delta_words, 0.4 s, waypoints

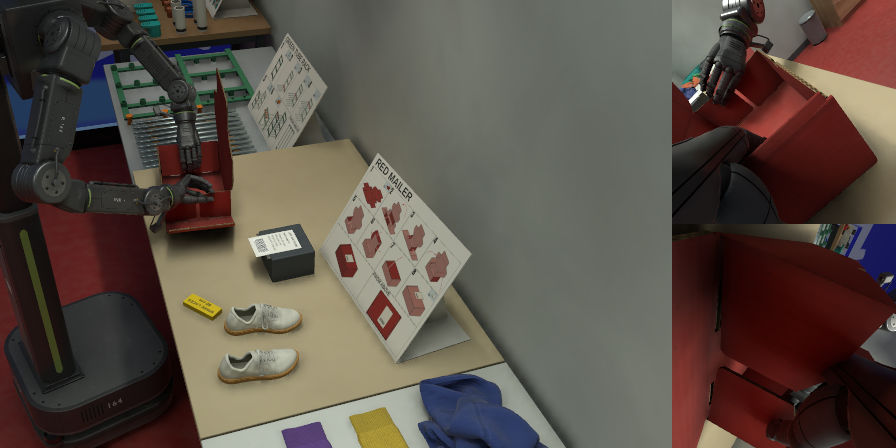R -294 1172 1655, 90 37 23, -24 -1 97, 0, tips 12 33 105, 18 44 106, 3 45 106, -10 35 101, -24 40 92. L -393 1207 1874, 0 100 -2, -24 2 97, 51, tips 12 -8 104, 18 -71 105, 4 -71 105, -10 -71 102, -23 -73 91. Base. Camera 1241, 2 60 80, 100 -4 0

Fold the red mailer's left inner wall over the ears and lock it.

R down 4 near 1 tipright 1t498508497i499493498m500498499r500501501l500500500 L down 1 away 3 tipaway 1 close 4t501493500i499499500m500499500r500507500l500506500 B500500500
